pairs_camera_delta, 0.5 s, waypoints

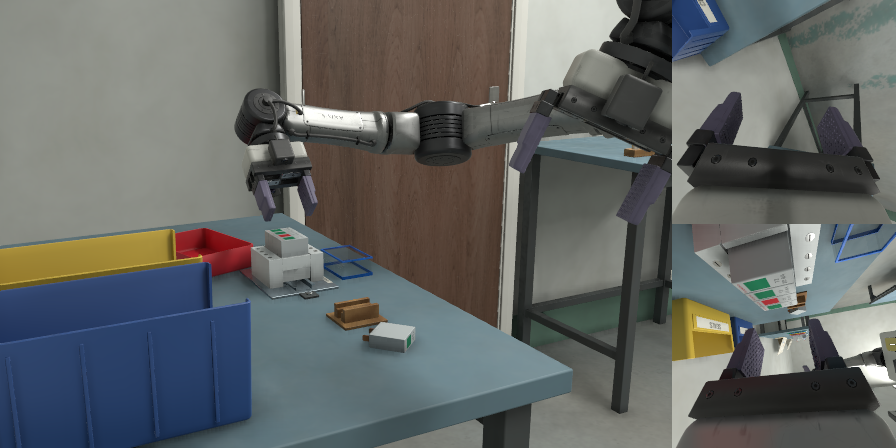R -72 -27 1095, 31 84 -44, 91 -13 39, 57. L 210 -36 622, -41 89 18, 90 43 -5, 94. Base. Camera 360, -1 -97 -24

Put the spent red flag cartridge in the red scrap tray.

R: position x=-1 y=+30 z=+7 rotation rx=-1.1 ry=-1.5 rz=+0.0 | L: position x=+0 y=+0 z=+0 rotation rx=+0.1 ry=+0.0 rz=+0.0
